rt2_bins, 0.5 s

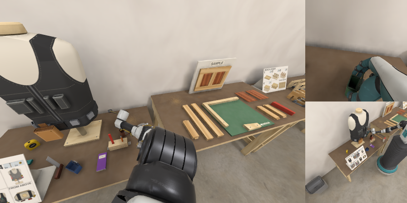R 471 -621 70, 40 8 -91, 20 -98 0, 40, tips 15 19 125, 24 74 126, 6 74 125, -10 40 67, -22 39 60. Base. Head -75 39. Camera 17 -89 802, 19 -75 -63, -97 -26 1

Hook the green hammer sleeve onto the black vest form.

0 128 128 128 128 128 128 208 129 141 124 127 121 126 128 122 126 128 128 126 129 128 126 128 128 128 128 128
